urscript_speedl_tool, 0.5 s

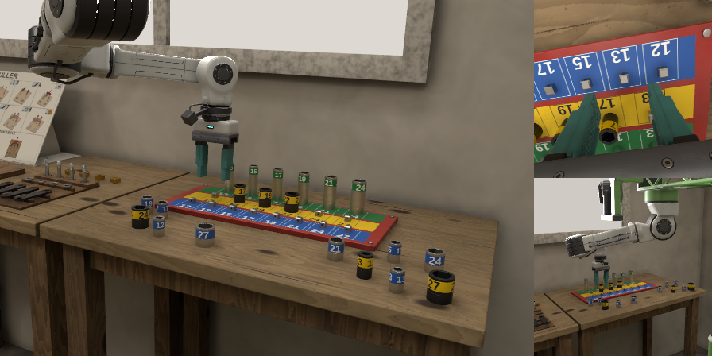R -110 276 1162, -2 100 -3, -91 0 41, 51. Base. Camera 356, 1 24 97, 100 -4 0

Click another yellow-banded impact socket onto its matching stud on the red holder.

speedl(in_tool([0.196, 0.096, 0.025, 0.00, 0.07, 0.14]), a=5)
rq_move(115)
set_base([0.000, 0.000, 0.000])
